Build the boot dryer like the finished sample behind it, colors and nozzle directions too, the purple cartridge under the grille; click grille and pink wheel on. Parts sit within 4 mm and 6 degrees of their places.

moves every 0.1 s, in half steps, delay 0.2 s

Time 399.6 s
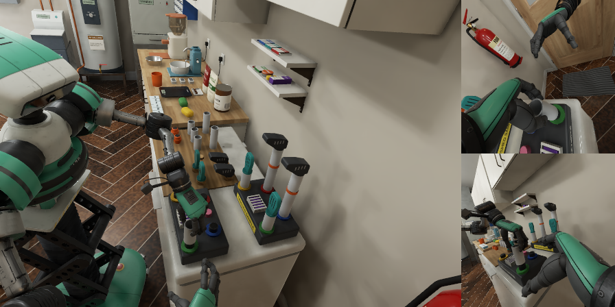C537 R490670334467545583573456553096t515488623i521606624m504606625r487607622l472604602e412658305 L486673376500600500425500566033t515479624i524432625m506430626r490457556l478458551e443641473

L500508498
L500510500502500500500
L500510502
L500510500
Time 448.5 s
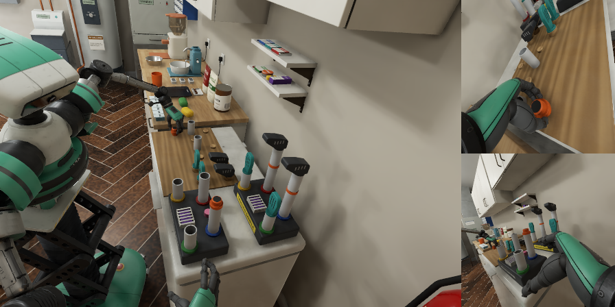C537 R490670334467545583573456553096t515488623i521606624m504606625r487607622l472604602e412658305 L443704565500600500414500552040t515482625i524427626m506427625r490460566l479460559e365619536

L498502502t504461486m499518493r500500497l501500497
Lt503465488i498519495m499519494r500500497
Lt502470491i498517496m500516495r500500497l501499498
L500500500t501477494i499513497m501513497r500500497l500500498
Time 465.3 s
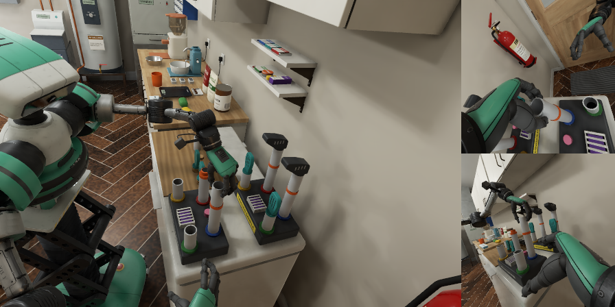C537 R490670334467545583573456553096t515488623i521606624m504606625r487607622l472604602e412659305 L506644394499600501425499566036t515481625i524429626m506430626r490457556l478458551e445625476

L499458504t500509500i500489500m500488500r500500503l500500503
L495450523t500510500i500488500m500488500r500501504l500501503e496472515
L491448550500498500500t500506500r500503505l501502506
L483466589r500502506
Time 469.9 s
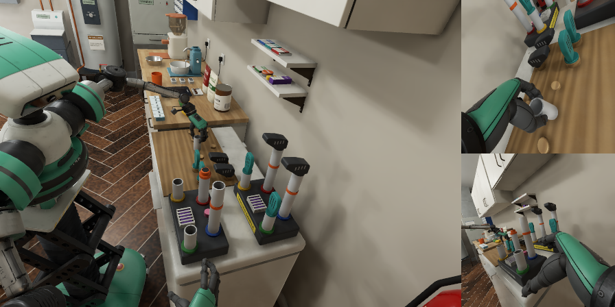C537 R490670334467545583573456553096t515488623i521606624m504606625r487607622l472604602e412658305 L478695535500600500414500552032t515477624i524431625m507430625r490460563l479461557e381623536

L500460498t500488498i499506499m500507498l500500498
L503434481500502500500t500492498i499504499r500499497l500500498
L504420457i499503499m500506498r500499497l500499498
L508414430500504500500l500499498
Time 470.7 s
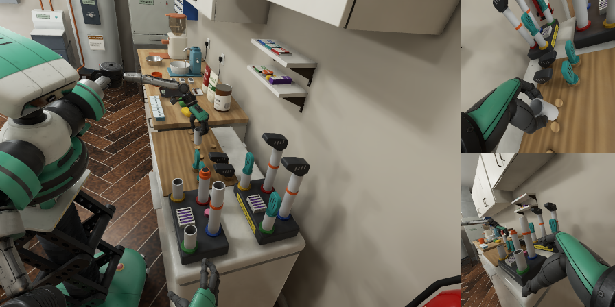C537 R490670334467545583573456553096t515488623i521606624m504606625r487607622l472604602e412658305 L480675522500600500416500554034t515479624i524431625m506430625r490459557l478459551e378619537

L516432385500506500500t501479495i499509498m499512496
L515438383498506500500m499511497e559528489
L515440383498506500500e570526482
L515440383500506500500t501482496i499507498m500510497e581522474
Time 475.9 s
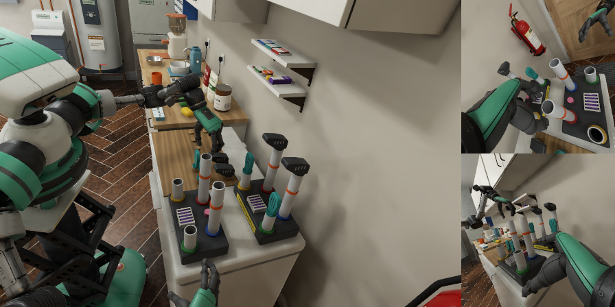C537 R490670334467545583573456553096t515488623i521606624m504606625r487607622l472604602e412658305 L493631433500600501416499555049t515485624i524422625m507421625r490460562l478460557e432625507

L488600597500440500500r500500502l501500501e432528560
L490608588500440500500
L491614580500442500500
L492616574500444500500l500501501
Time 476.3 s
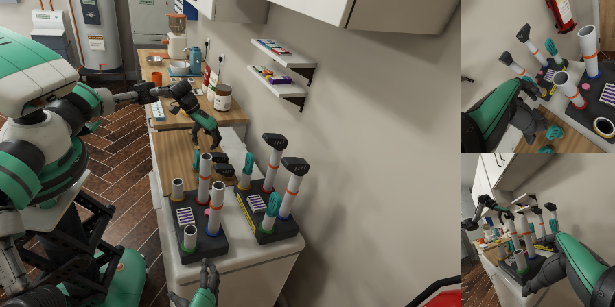C537 R490670334467545583573456553096t515488623i521606624m504606625r487607622l472604602e412658305 L491645452500600500401500517049t515485624i524422625m507421625r490460565l478460558e419628520

L492606558500452502500
L495584537500464500500
L499556518500476500500
L499532506
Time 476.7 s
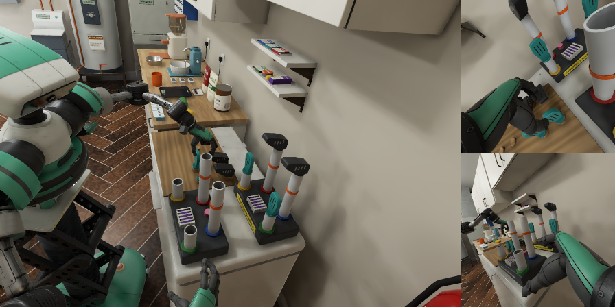C537 R490670334467545583573456553096t515488623i521606624m504606625r487607622l472604602e412658305 L489668467499600499402499478049t515485624i524422625m507421625r490460566l479461560e409634526

L500514500
L500504500
hold
hold
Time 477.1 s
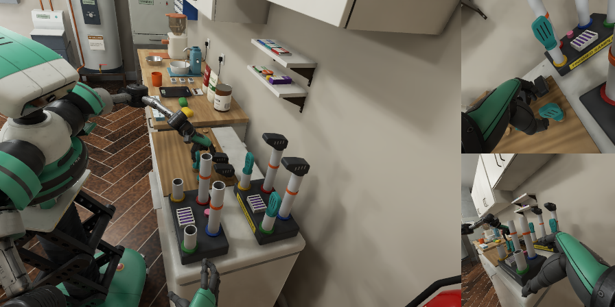C537 R490670334467545583573456553096t515488623i521606624m504606625r487607622l472604602e412658305 L488677470499600499405499468049t515485624i524422625m507421625r490460566l478461560e408636526

hold
L500514500502500500500t500494500i500505500m500505500
L500528502t500489500i500511500m500511500
L498538500t500488500i500512500m500512500
L498538500t500489500i500512500m500512500
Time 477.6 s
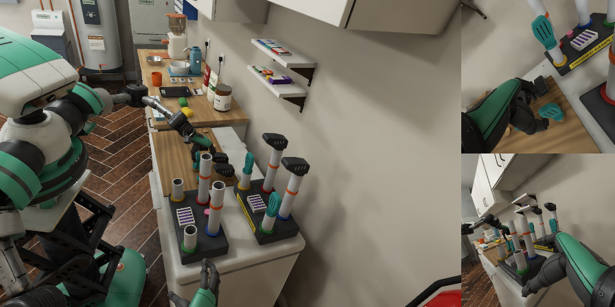C537 R490670334467545583573456553096t515488623i521606624m504606625r487607622l472604602e412658305 L489677470499600499405499468049t515485624i524422625m507421625r490460566l478461560e408636526

L500530500t500490500i500511500m500511500
L500520500t500491500i500505500m500505500e502498500
L500510500t500497500i500504500m500504500
Lt501494498i499504499m499504498
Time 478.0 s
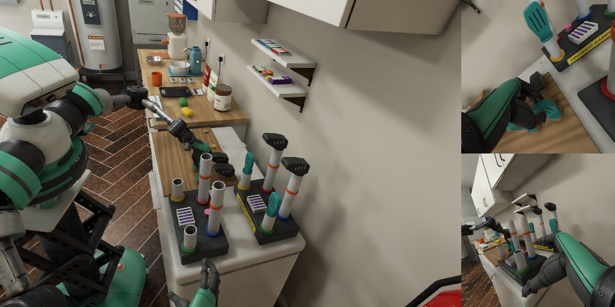C537 R490670334467545583573456553096t515488623i521606624m504606625r487607622l472604602e412658305 L488685470499600500405500468018t515470624i524438625m507438625r490460566l478461560e407639526

Lt503478491i497513495m499513494r500500498l501499498
Lt505464482i496519492m499518490r500500497
Lt504466483l501500497
Lt504466483i497519492m498518491r500500497l501500497
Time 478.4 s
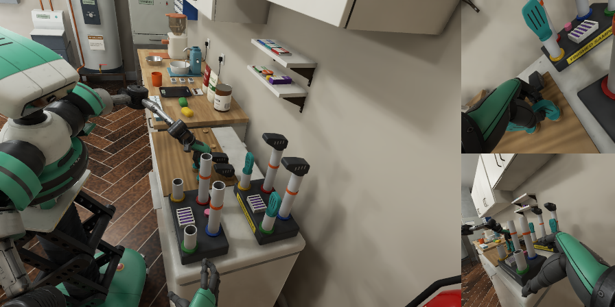C537 R490670334467545583573456553096t515488623i521606624m504606625r487607622l472604602e412658305 L489686470500600500405500468011t515467624i524441625m506440625r490460565l479461559e407638526

L498498500t504468485i498518493m496517492r500500497
L498490500t503470486i498516494m495515493r500500497l500500498
L500480500t503473488i498514495m495514494r500500497l500500498
L500468500t502477491i498511496m496512495l500500498
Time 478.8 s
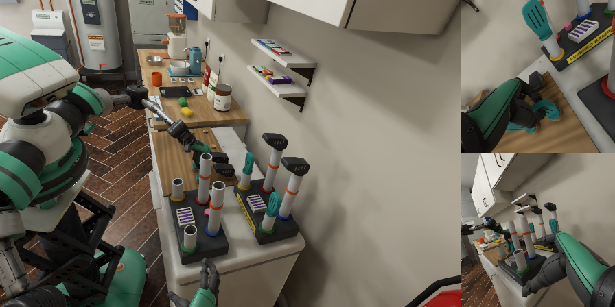C537 R490670334467545583573456553096t515488623i521606624m504606625r487607622l472604602e412658305 L488686470500600500405500468010t515466624i523442625m510441624r490460562l479461556e407638526

L500456498t502481493i499510496m499510496r500499497l500499498
L493428491t502483494i499509497m499509496l500499498
L485400478t502485495i499508497m500508497
L469388456r500499499l500499499
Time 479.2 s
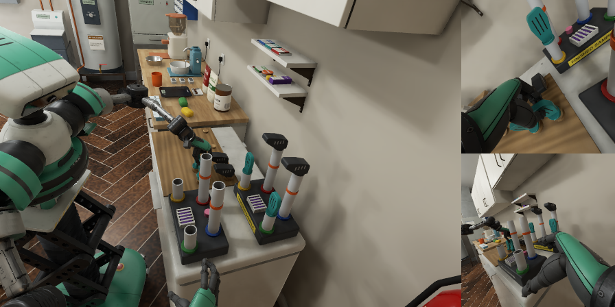C537 R490670334467545583573456553096t515488623i521606624m504606625r487607622l472604602e412658305 L488681470500600500405500468011t515467624i523441625m506441625r490460558l479460553e408636526

L458392431t502483494i499509497m499509496l500499499
L447404411500498502500t502481494r500499499e566480456
L444420395t502480493i498510497r500499499e577468443
L447436382t502479492i498510496m500510495r499498499e581444430
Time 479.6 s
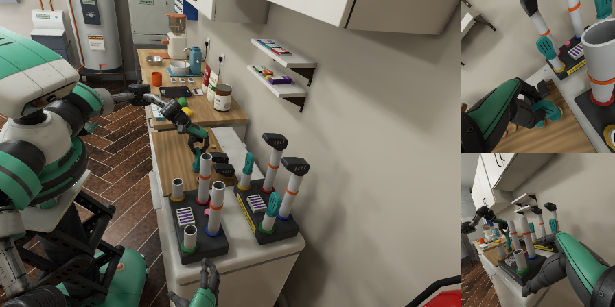C537 R490670334467545583573456553096t515488623i521606624m504606625r487607622l472604602e412658305 L483660462500600500405500468011t515467624i524441625m506441625r490459557l478459551e414633523

L454446373500498500500e577418420
L465458368t502480493e570404409
L478466364e558396397
L496478361t502479492i498511496m499511495e542396385
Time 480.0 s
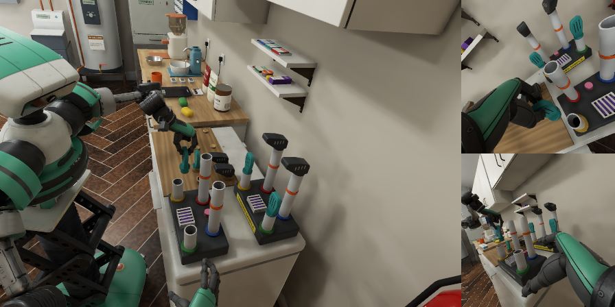C537 R490670334467545583573456553096t515488623i521606624m504606625r487607622l472604602e412658305 L473646439500600500406500467011t515467624i523441625m507441625r490457556l478458551e430622510

L512486361e526400375
L531492362498498500500m499510495e514414371
L543502366e513458367
L554510371e511492369
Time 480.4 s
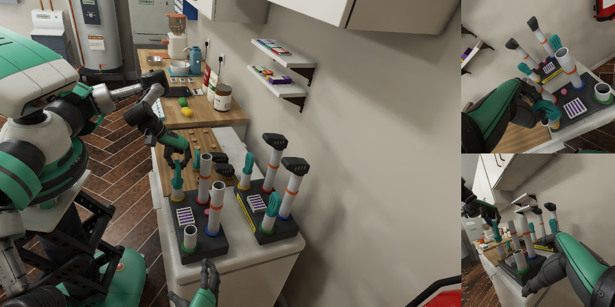C537 R490670334467545583573456553096t515488623i521606624m504606625r487607622l472604602e412658305 L471641411500600501406500466011t515467624i523441625m507441625r489457556l478458551e439601486

L558524383e508516376
L550534412
L534538445498500498500
L519528475e506532475
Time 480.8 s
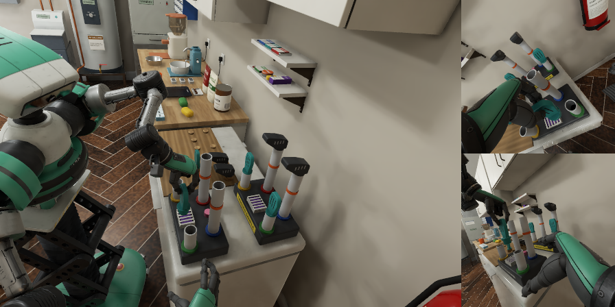C537 R490670334467545583573456553096t515488623i521606624m504606625r487607622l472604602e412658305 L481643384499600501406499465011t515467624i523441625m507441625r489457556l478458551e441596459

L507518493e505520493
Le503508504
L500504502
L500502500
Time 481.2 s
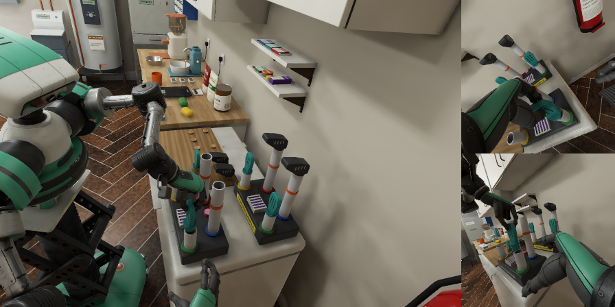C537 R490670333467545583573456553096t515488623i521606624m504606625r487607622l472604602e412658305 L486648377499600501406500465011t515467624i523441625m507441625r489457556l478458551e442601451

hold
hold
hold
L500502502500502500500
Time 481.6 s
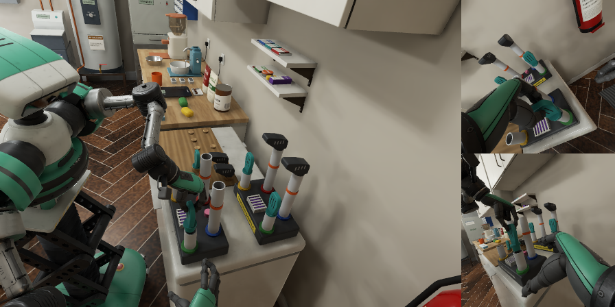C537 R490670334467545583573456553096t515488623i521606624m504606625r487607622l472604602e412659305 L486649377500600500406500465011t515467624i523441625m507441625r489457556l478458551e442601451

L502506502500504498500
L504508501498506498500
L502510502
L500510502
L498510500
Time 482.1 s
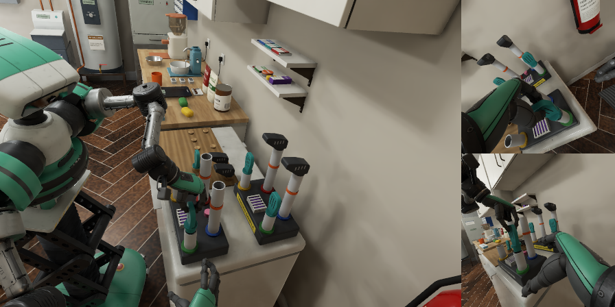C537 R490670334467545583573456553096t515488623i521606624m504606625r487607622l472604602e412659305 L487650377500600500406500467011t515467624i523441625m507441625r489457556l478458551e442602452

L500508500
L500510500
L500510500
L498510500
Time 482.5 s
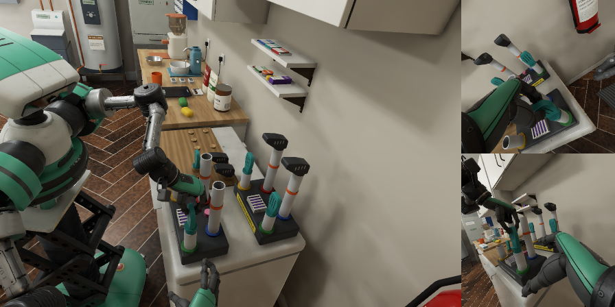C537 R490670334467545583573456553096t515488623i521606624m504606625r487607622l472604602e412659305 L487652377500600499405500468011t515467624i523441625m507441625r489457556l478458551e443603453

L498508500
L500508500
L500510500
L500510500t501478492m499511495
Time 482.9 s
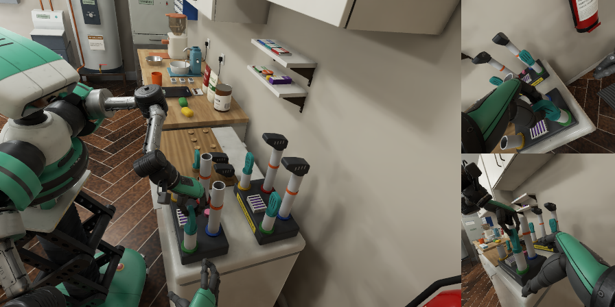C537 R490670334467545583573456553096t515488623i521606624m504606625r487607622l472604602e412659305 L487655377500600499405500468011t515467624i523441625m507441625r489457556l478458551e443604453

L498510500
L498510502
L500508502
hold
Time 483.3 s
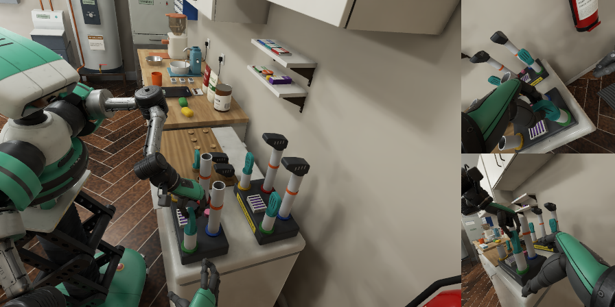C537 R490670334467545583573456553096t515488623i521606624m504606625r487607622l472604602e412659305 L487657377500600499405500468011t515467624i523441625m507441625r489457556l478458551e443605453

L500506500
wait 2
L500502500t501489497i500505499m499505498
L500500500t501500500i500501500m500501500
Lt500501500i500499500m500499500
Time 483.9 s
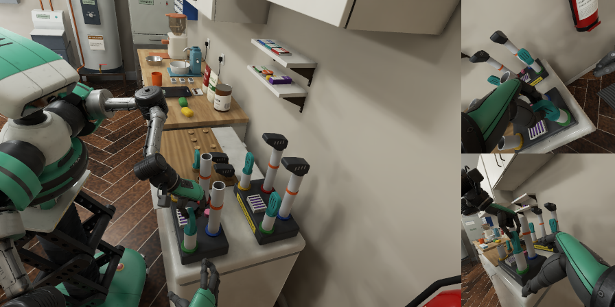C537 R490670334467545583573456553096t515488623i521606624m504606625r487607622l472604602e412659305 L487657377501600499405500468011t515467624i523441625m506441625r489457556l478458551e443605453

L500498500t500501500i499498500m500498500
L498490500t500501500i500497500m500498500
L498478500t500502500i500497500m500497500
L500466502t500508500i500492500m500491500r500502504l500501503
L499456504t500510500i500489500m500488500r500501503
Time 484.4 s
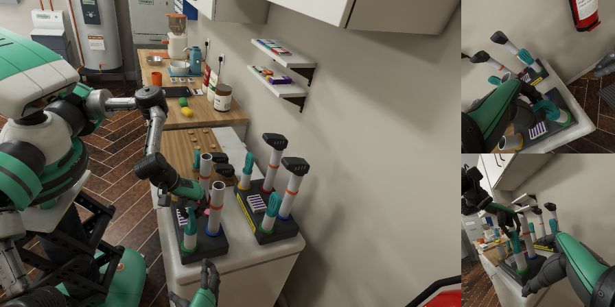C537 R490670334467545583573456553096t515488623i521606624m504606625r487607622l472604602e412659305 L487656377500600499405500468016t515469624i523439626m506439625r489457556l478458551e443605453

L487442522m500491500r500502507l501502506e493466523
L474436546r500500504
L455446581r500500504l500500503
L443470609r500500502l500500502
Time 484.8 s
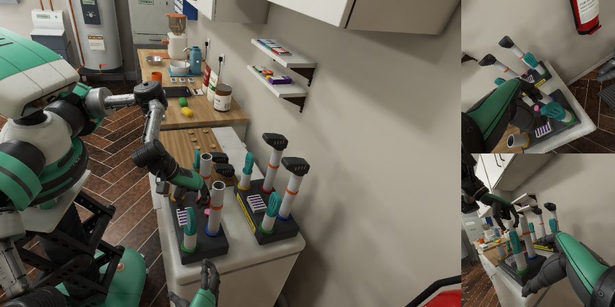C537 R490670333467545583573456553096t515488623i521606624m504606625r487607622l472604602e412658305 L485646380501600499405500468036t515479624i523428626m506427625r490459561l478460556e443601455

L440488628r500500502e484492628
L446502633502500502500e468486632
L453514636r500500501l501500501e454488630
L461520637r500501501e444504631
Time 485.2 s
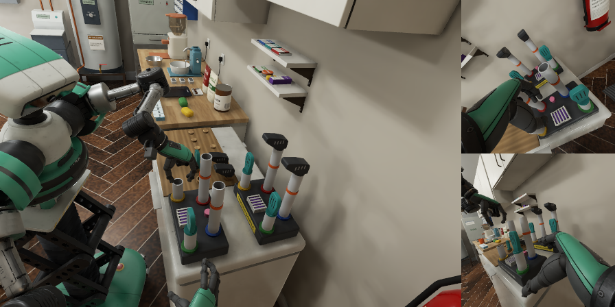C537 R490670334467545583573456553096t515488623i521606624m504606625r487607622l472604602e412658305 L474640402501600499405501468038t515480624i523427626m506427625r490459564l478461559e441597476

L474530639e436526630
L486534639r500501501e425540626
L498538640e414550617
L505542637
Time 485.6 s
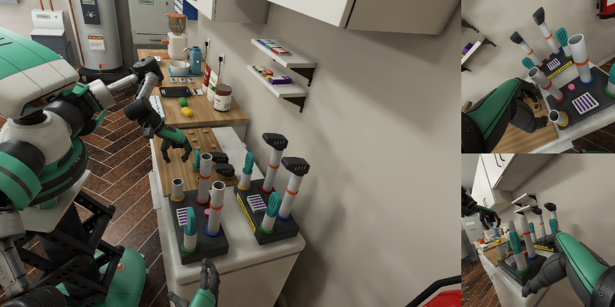C537 R490670334467545583573456553096t515488623i521606624m504606625r487607622l472604602e412658305 L467645430501600499405501468038t515480624i523427626m506427625r490460565l479461559e429598503

L517544635
L525548632
L535552628
L542556623
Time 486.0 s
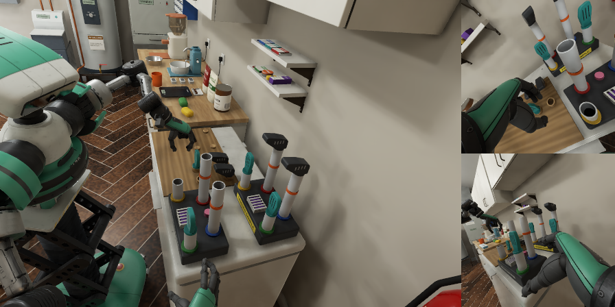C537 R490670334467545583573456553096t515488623i521606624m504606625r487607622l472604602e412658305 L468652454500600499405500468038t515480624i523427626m506427625r490460566l479461559e410609525

L545564617
L543568605
L533566576
L523558545
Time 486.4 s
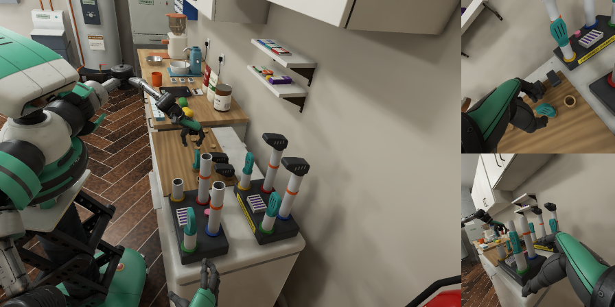C537 R490670334467545583573456553096t515488623i521606624m504606625r487607622l472604602e412658305 L477666483500600500405499468038t515480624i523427626m506427625r490460566l479461559e393619534

L511538519500500500500
L505520505
L502506500
L500502498
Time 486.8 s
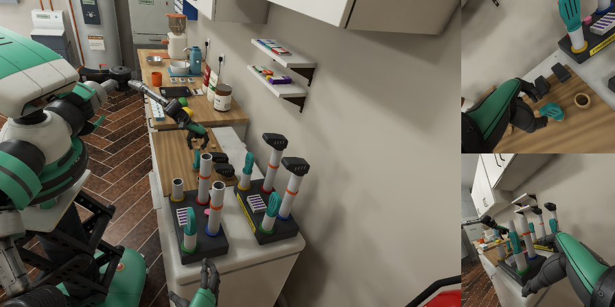C537 R490670334467545583573456553096t515488623i521606624m504606625r487607622l472604602e412658305 L481676491499600499405499468038t515480624i523427626m506427625r490460566l479461559e389621535

hold
hold
L500500500
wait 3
L500512500t500494500i500506500m500506500
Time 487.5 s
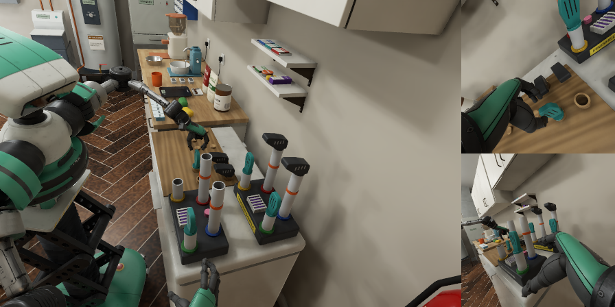C537 R490670334467545583573456553096t515488623i521606624m504606625r487607622l472604602e412658305 L481677491500600500405499468038t515480624i523427626m506427625r490460566l479461559e389621535

L502526500502498502500t500488500i500512500m500511500
L502538500t500488500i500513500m500512500
L502538500t500490500i500506500m500506500
L500530500t500496500i500505500m500505500
L498520500t501494498i500505498m500504498
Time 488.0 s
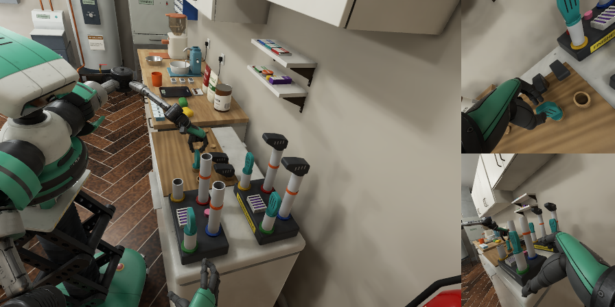C537 R490670334467545583573456553096t515488623i521606624m504606625r487607622l472604602e412658305 L481682491499600501405499467018t515470625i523437626m506437626r490460566l479461559e390622535

L498510500t503477491i498514495m499512494r500499498l500500498
Lt505464481i497519491m499518490r500500497
Lt504467483i497518492m499516492l501500497
Lt504467484i496518492m498516492r500500497
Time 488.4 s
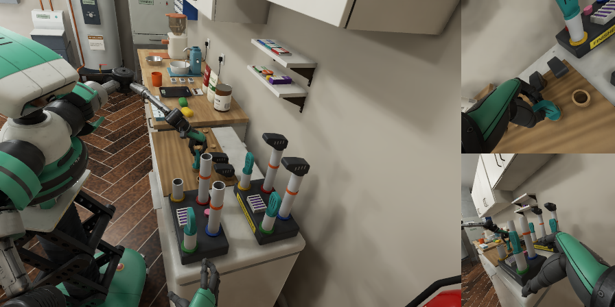C537 R490670334467545583573456553096t515488623i521606624m504606625r487607622l472604602e412658305 L482686491499600501405499467011t515467624i524441625m507440625r490460566l479461559e391623535

Lt504468485i496517493r500500497l501499498
Lt504469486m497515493l501500498
L498502500t505472488i498515495m498514494r500500497l500500498
L498494500t504473489i497514495m498513494l500500498
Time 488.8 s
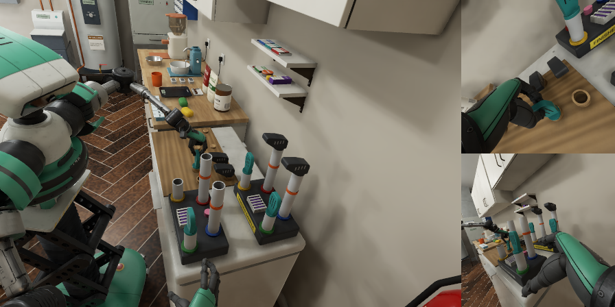C537 R490670334467545583573456553096t515488623i521606624m504606625r487607622l472604602e412658305 L482686491499600501405499467010t514466624i523441625m508440624r490460562l479460556e391623535

L498484500t504475490m498513495r500499497l500500498
L500470500t504477491i497513495m498512495l500499498
L500454498t504479492i497511496m499510496r500499498
L496426488t503480493m500509496r500499498l500499499
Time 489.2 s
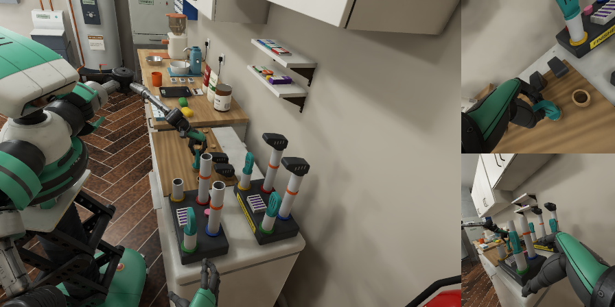C537 R490670334467545583573456553096t515488623i521606624m504606625r487607622l472604602e412658305 L481685491499600501406499467010t515466624i524442625m507441625r490460559l479460553e391623535

L492398475500498500500t503481493i498510496m500508496l500499499
L486386445r500499499e527472492
Re500502500 L480388418500496500500r500498499e548462483
L477404394500496500500t503479492i498512496m499509496e569454472
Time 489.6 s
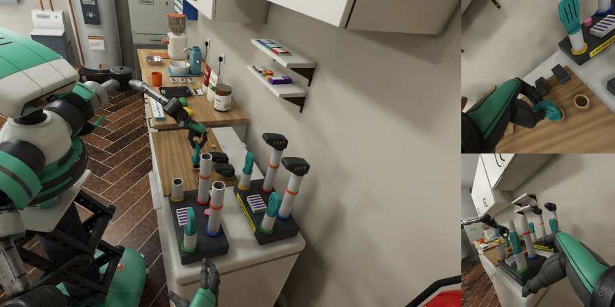C537 R490670334467545583573456553096t515488623i521606624m504606625r487607622l472604602e412658305 L481671489499600500406499467011t515467624i523441625m507441625r490459556l478459552e391621535

L470426379500496502500t503477491i498513495m499511495e581456462
L469440367500496502500t503476490e592450448
L468456363500496502500t503476491e599448429
L468472361500496500500e596450420
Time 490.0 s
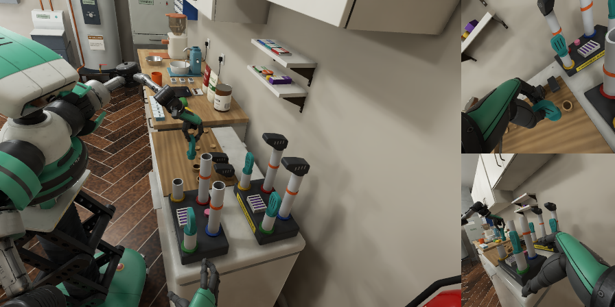C537 R490670334467545583573456553096t515488623i521606624m504606625r487607622l472604602e412658305 L476651469499600500407500464011t515466624i524441625m507441625r490457556l478458551e403612530

L469488367e586454411
L475506395498498500500
L482518428t503478492m499510496
L491522465
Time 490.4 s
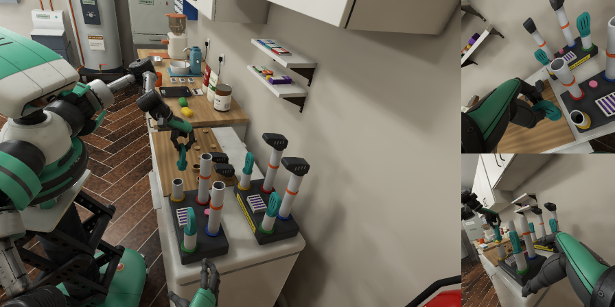C537 R490670334467545583573456553096t515488623i521606624m504606625r487607622l472604602e412658305 L470645441499600501408500462010t515466624i524441625m507441625r490457556l478458551e423602514

L497514490
Lt503479492i498511496
L500502502500500500500m498509496
L500502500t503480493
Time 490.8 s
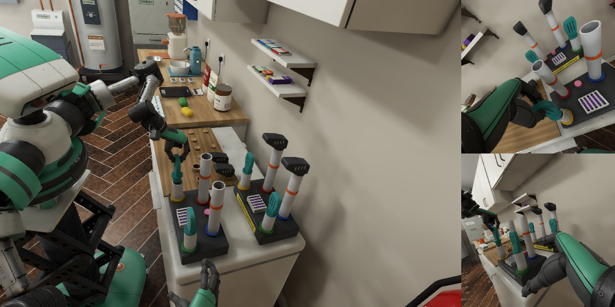C537 R490670334467545583573456553096t515488623i521606624m504606625r487607622l472604602e412658305 L468648432499600500408499461011t515467624i524441625m507441625r490457556l478458551e429601506

Lm499509496
Lt503479492
hold
hold
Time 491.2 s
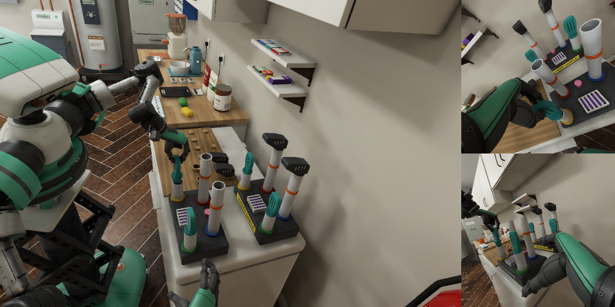C537 R490670334467545583573456553096t515488623i521606624m504606625r487607622l472604602e412658305 L468649432499600500408499461011t515467624i524441625m506441625r490457556l478458551e429601506

L500502500500502500500
L502506500502508498500
L502506500501510496500
hold
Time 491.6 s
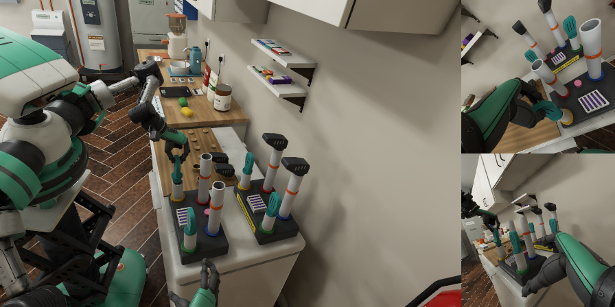C537 R490670334467545583573456553096t515488623i521606624m504606625r487607622l472604602e412658305 L468649432499600501407499462011t515467624i524441625m507441625r490457556l478458551e429602506

L500502500500502500500
L500506500
L500510500
L500512500
